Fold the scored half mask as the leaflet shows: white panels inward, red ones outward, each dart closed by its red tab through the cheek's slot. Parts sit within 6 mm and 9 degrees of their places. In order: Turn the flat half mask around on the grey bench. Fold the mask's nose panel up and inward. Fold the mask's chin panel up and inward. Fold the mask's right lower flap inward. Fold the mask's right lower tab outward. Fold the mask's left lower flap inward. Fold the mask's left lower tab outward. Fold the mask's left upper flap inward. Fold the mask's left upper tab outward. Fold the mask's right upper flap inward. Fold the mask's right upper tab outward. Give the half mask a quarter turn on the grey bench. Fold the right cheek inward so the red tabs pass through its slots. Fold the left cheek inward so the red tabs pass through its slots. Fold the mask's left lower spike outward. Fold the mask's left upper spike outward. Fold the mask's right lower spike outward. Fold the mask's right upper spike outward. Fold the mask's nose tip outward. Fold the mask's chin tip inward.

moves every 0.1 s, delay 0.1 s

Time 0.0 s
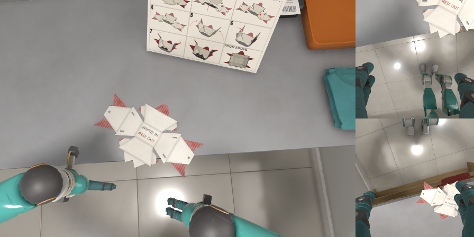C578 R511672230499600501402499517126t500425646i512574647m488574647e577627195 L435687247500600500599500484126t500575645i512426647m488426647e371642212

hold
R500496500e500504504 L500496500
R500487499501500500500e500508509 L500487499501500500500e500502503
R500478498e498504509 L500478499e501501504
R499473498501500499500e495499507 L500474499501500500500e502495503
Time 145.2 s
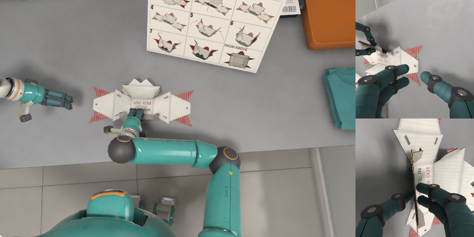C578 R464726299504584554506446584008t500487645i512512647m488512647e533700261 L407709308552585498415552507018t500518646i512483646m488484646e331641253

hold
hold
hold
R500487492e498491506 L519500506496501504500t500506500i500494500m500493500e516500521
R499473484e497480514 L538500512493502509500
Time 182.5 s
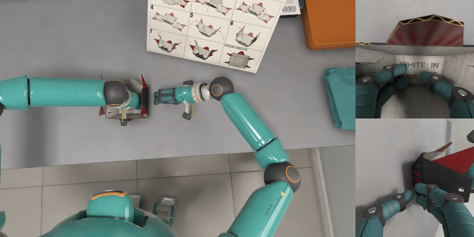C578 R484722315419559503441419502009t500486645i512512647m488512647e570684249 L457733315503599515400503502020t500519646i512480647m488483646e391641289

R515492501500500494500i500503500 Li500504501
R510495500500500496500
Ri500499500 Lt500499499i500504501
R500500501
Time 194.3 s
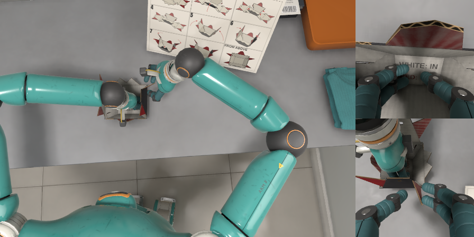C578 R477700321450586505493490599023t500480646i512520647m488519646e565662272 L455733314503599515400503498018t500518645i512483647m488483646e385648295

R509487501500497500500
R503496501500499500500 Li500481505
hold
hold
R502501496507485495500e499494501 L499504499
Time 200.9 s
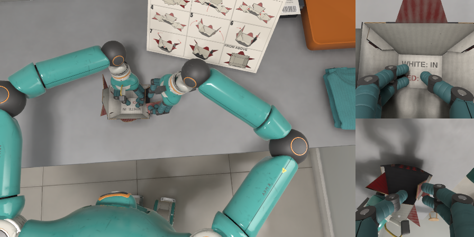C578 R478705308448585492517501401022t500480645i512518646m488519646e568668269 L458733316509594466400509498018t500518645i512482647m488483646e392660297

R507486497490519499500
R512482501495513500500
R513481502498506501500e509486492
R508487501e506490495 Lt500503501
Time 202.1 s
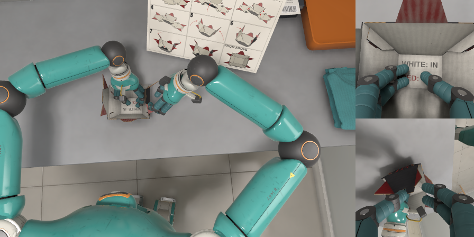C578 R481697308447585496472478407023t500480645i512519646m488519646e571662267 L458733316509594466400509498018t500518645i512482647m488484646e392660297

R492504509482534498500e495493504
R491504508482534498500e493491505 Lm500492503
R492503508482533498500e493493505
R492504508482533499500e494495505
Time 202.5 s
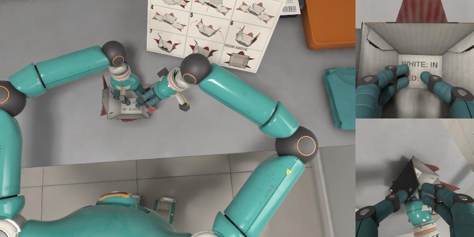C578 R477698311448585498431457441023t500480645i512519646m488519646e569659269 L458733316509594466400509498018t500518645i512482647m488484646e392660297

R492504508482533499500e492495506 Lt500504501
R492503508483531499500e492495506
R495501506489519499500
hold
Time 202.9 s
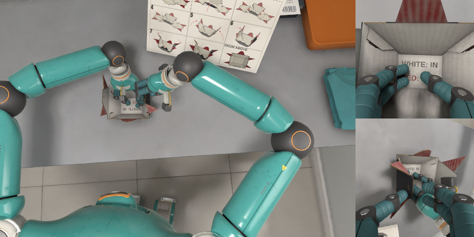C578 R474699314449586500414449493023t500480645i512519646m488519646e565657272 L458733316509594466400509498018t500518645i512482647m488484646e392660297

hold
R501501501 Lm500491504
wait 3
R500502501
hold
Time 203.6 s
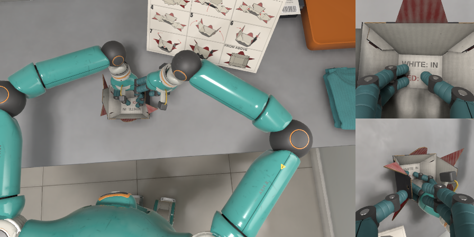C578 R474699314449586500414449499023t500480645i512519646m488519646e565657272 L458733316509594466400509498018t500518645i512482647m488484646e392660297

Lm500490504
hold
hold
R501509500
R501517499499501499500
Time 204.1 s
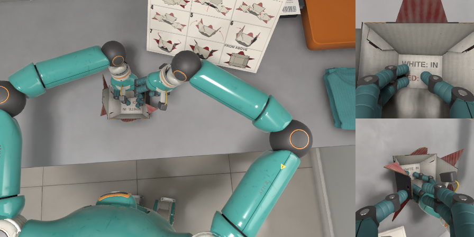C578 R473700314449586500414449499023t500480645i512519646m488519646e565657272 L458733316509594466400509498018t500518645i512482647m488484646e392660297

R501521500
R502519501500500500500 Lm500489504
R505512501
R508503501
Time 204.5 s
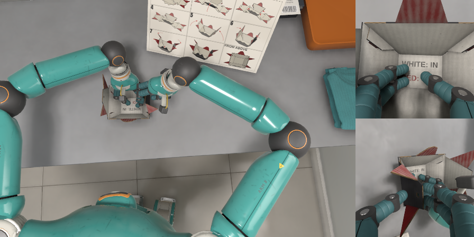C578 R474708314450587499413450500023t500480645i512519646m488519646e566661272 L458733316509594466400509498018t500518645i512482647m488484646e392660297

R508499501
R508499501
Lt500504502
hold
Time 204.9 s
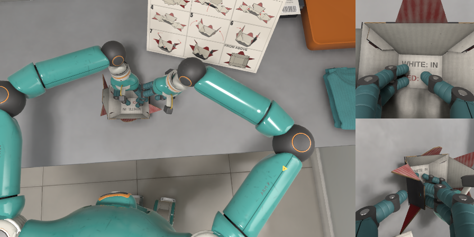C578 R478708314450586500414450500023t500480645i512519646m488519646e568661270 L458733316509594466400509498018t500518645i512482647m488484646e392660297

R499500502 Lm500488504
R499498502
R499491501
R501484501
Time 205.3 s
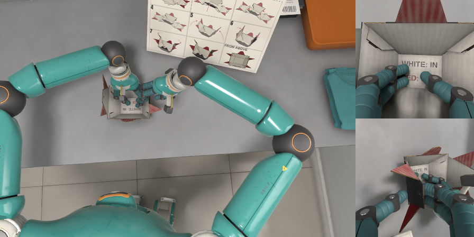C578 R477707314450587500413450500023t500480645i512519646m488519646e568661270 L458733317509594466400509498018t500518646i512482647m488483646e392660297

R502481502e500488499
R502483502
R501490501
Lt500505501
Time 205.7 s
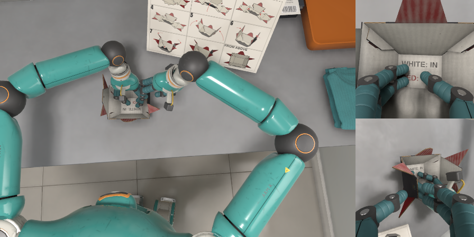C578 R478699314450587500413450500023t500480645i512519646m488519646e568656270 L458733317509594466400509498018t500518646i512482647m488483646e392660297

hold
hold
L498504500m500488504
R501500500500500499500t500502500i500498500m500498500 L498496502
R509494494502501492500t500503499 L498479508
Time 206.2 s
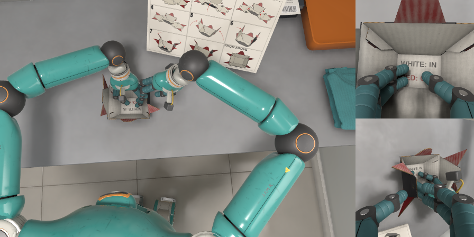C578 R478699314450587500413450500023t500480645i512519646m488519646e568656270 L457732317509594466400508498023t500521646i512482647m488480648e392660297

R514489486505501484500t500502500 L497461513t500498499m500499500
R494490484507501477500t500504499i500497499m500497499 L496453516t500496499m500508497e506476499
R468496488507502474500t500500501i500499500m500499500 L496454517m500510497
R456500494506502477500t500503499i500497499m500497499 L495454518
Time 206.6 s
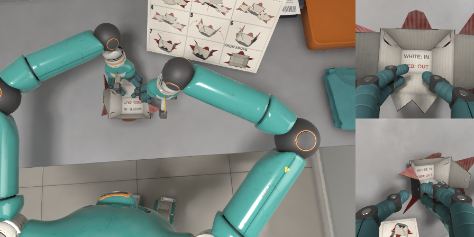C578 R476695308479597509402479499016t500483644i512516646m488516646e558645275 L456713323508594466400508498021t500519646i512482647m488479648e394651297

R456501499504501483500t500498501i500501501m500501501e438480524 L491456516500497501500t500502500i500498500m500501499
R459500501503501489500t500499501m500501501 L479466506500483501500t500502500
R463500502502501494500 L466477496501468501500e447481488
R476501501501500497500 L458487491501461501500e434482480
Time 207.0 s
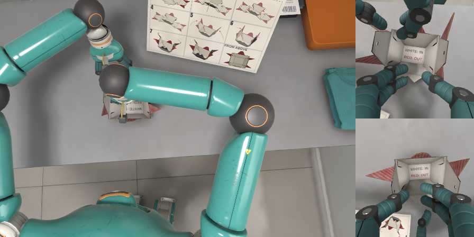C578 R460695308497599513400497500018t500482645i512517647m488517647e538640282 L450699327513594468402507481022t500520646i512481647m488481647e391645295

L461493490500464500500e440488477
L477499493499478500500e465495485
R501500501
hold
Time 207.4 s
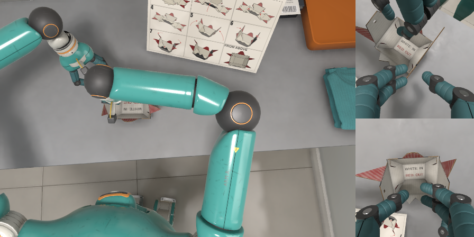C578 R456695308498599514400498500018t500482646i512517647m488517647e531639284 L437696324525594477419507442023t500521646i512481647m488481647e367639287

hold
L499500500500500500500
hold
R500499499
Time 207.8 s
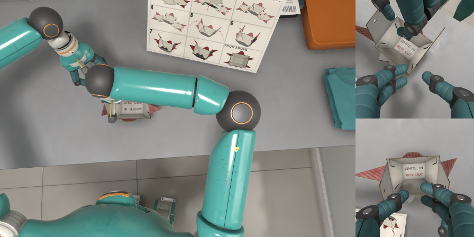C578 R456696308498599514400498500018t500482646i512517647m488517647e531639284 L437696324525594477419507442023t500521646i512481647m488480647e367639287

hold
hold
hold
R502514500 L502501501
R503529501499500501500 L503502502
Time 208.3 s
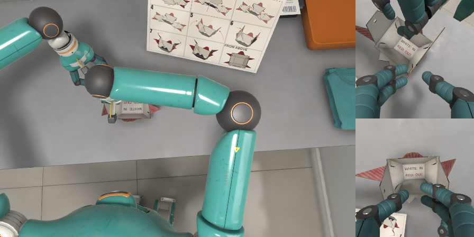C578 R456695308498599514400498500018t500482646i512517647m488517647e531639284 L437696324525594477419507442023t500521646i512481647m488480647e367639287

R502538503 L503502502
R500541505500500500500
R499542505
R499542505
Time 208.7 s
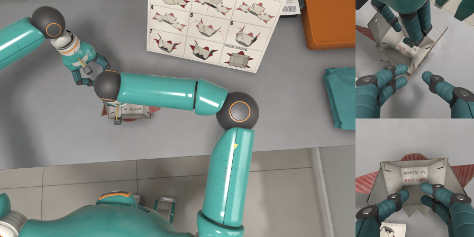C578 R457710310497599513400497500018t500482646i512517647m488517647e532647285 L438696324525594477419507442023t500521646i512481647m488480647e368640288

R499541506e497520503
R499540505 L500500500
R500530504
R500518502
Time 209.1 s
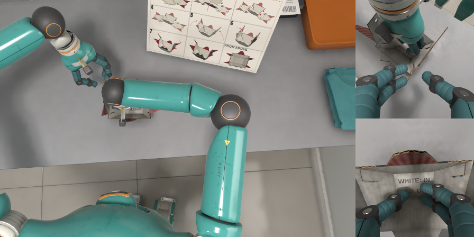C578 R456728312498599513400498500018t500482646i512517647m488517647e530657287 L438697324525594477419507442023t500521646i512481647m488480647e368640288

R500513501
R500512500
R501512500
hold
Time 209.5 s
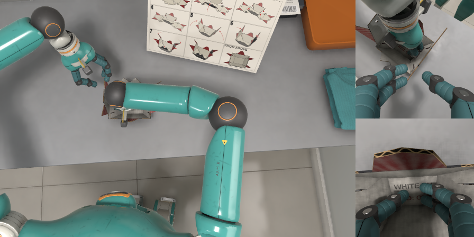C578 R456733312497599514400497500018t500482645i512516646m488517647e529660287 L438696324525594477419507442023t500521646i512481647m488480647e368640288

hold
Ri500502502
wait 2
L499499502
Ri500503503
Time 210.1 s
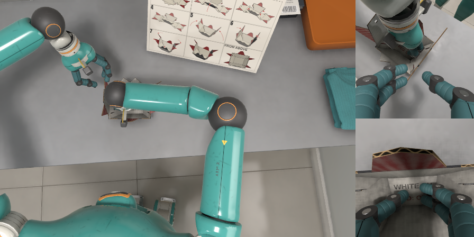C578 R456733312497599513400497500018t500482645i512516645m488517647e529660287 L438696324525594477419507442023t500521646i512481647m488480647e368640288

hold
L500500502
Rt500501501i500504503
hold
Ri500505504 L500504501499499500500
Ri500505503 L501510500498499499500
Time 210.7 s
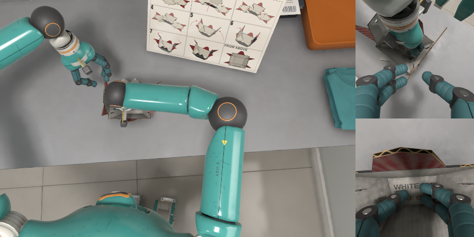C578 R456733312497599513400497500018t500481646i512515646m488517647e529660287 L438697324525594477419507442023t500521646i512481647m488480647e368640288

Rt500501500 L502515499499499499500
Rt500502500i500506503 L503516498499499499500
L504515498499498499500
Ri500507503 L504515497
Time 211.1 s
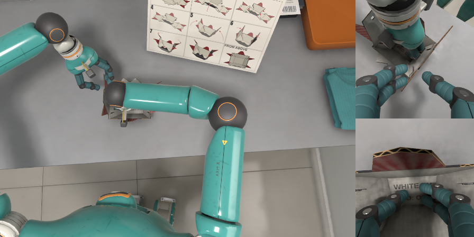C578 R456733312497599513400497500018t500481646i512515646m488517647e529660287 L439702323527593475420507440023t500521646i512481647m488480647e368643288

L502512497500491498500e491501496
Ri500507503 L499505499498477495500e479498489
Ri500507503 L495500500498467493500e469496482
L492501500499464492500e466495478
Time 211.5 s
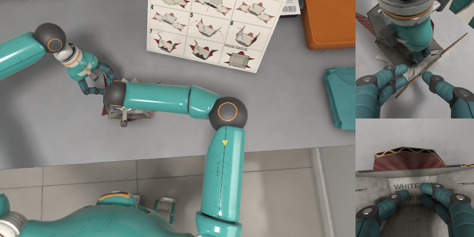C578 R456733312497599513400497500017t500482646i512516646m488517647e529660287 L439706322536591481437510423023t500521646i512481647m488480647e363644287

Ri500508504 L492501499498464493500
L492501499497464494500
L493501498495465496500m500501499
L493502497491465497500m500502499
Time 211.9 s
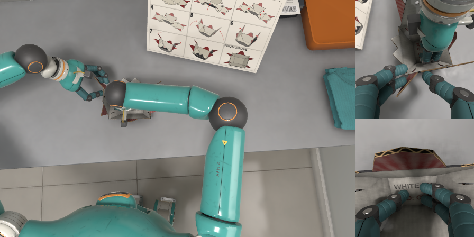C578 R456733312497599513400497500017t500482646i512516646m488517647e529660287 L436706322549587503487511401024t500521646i512481647m488479647e350641277

Ri500509504 L495503495487469497500e493491490
L495504492484477496500
L496504490482488494500
Rt500501499i500510504 L498504490483500491500m500503499
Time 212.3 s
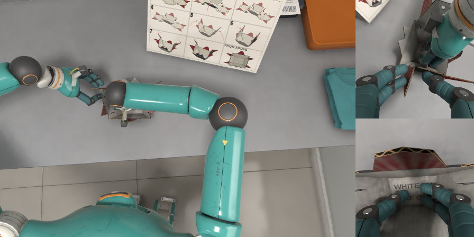C578 R456733312497599513400497500017t500482646i512516646m488517647e529661287 L434707318552585506527490404023t500520645i512481647m488479647e346639273

L500504492489505492500
L501502497495504496500
Ri500511504 L501500502502499502500
L500499508509494508500
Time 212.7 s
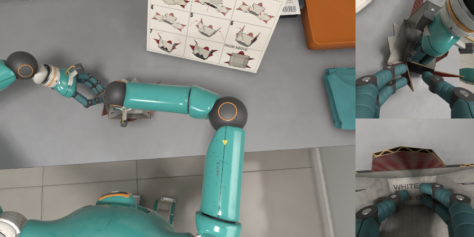C578 R456733312497599513400497500017t500482645i512515646m488517647e530661287 L434708316559581493522476405023t500520646i512480647m488481646e345643273

Ri500512505 L500496512515500509500
L502495513519514506500m500501500
Ri500512505 L500493511518522504500m500500501
Rt500501501i500513505 L495488507512521502500m500499501e500498499
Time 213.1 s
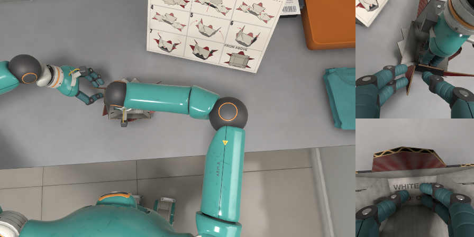C578 R456733312496599513400496500017t500482645i512515646m488517647e530661287 L434706320551586508513501401022t500520646i512480647m488482646e346639273

L490483504507515500500e495495493
L488479502503509499500m500499500
Ri500514505 L489484501501505500500
L495492502
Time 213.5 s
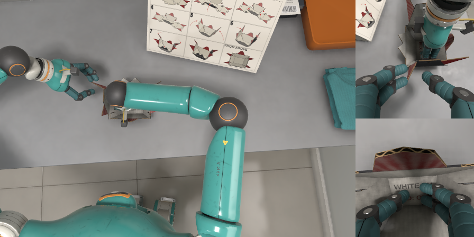C578 R456733312497599513400497500017t500483645i512516646m488517647e530661287 L430698321551586506493511401023t500520646i512480647m488481647e344638271

L499499501
Rt500499500
Ri500514505
hold
Ri500515505
L499502502
Rt500499501
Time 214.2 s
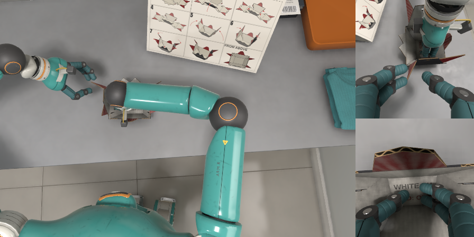C578 R456733312496599513400496500017t500483645i512516646m488517647e530661287 L430697321551586506493511401023t500520646i512480647m488481647e344638270

Ri500516505
hold
Rt500498501
R501511500i500516505 L501501501501502500500
R501504500 L503501497507515504500
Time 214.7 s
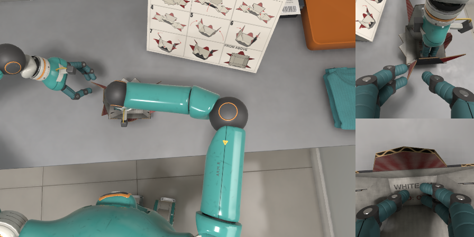C578 R456733312496599513400497500017t500483645i512516646m488517647e530661287 L429697321551586506492511401023t500520646i512480647m488481647e343638270

R501498500498500499500i500517506 L505500492514529508500
R500497503489500501500t500499500i500516505 L507499489518536510500
R499498506479499503500 L507499487518537510500e508495506
R499498508475498504500t500501500i500501500 L506500487518536510500e508494505
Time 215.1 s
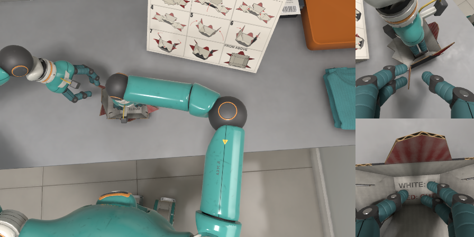C578 R456732313496600501400496500026t500481646i512530651m488517647e529661287 L432697317543590504450527418023t500520646i512480647m488481647e345638272

R498498508475498504500t500501500i500489497 L506500488518536509500e507495504
R499502505479499503500i500486496 L506501488517536509500e507495504
R499505503486499503500i500489496 L506500488516535509500
R499509502493499502500 L506500488516533509500
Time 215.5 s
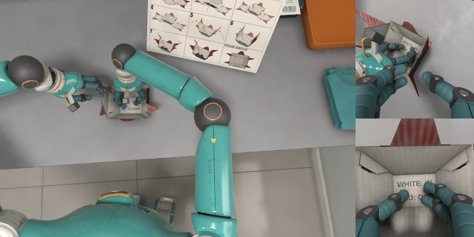C578 R456732315491594468400490500020t500482646i512521648m488517647e521667288 L434696312533594509412534466023t500520646i512480647m488481647e348635273

R500513500498500500500 L505501488516532509500
R501511500 L506500489516533509500
Rt500499500 L505501490515532509500
L505501490516532509500e504494500
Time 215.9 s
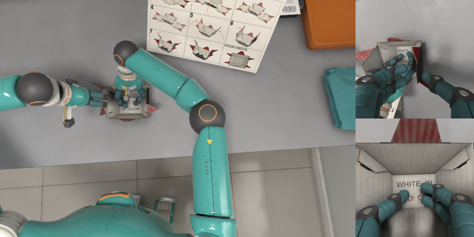C578 R456733315490593465401489499018t500483645i512518647m488518646e518669288 L436696307526595517404522520023t500520646i512480647m488481647e350634275

L505500490515530508500
L503500494509518505500
hold
L500501502500501500500
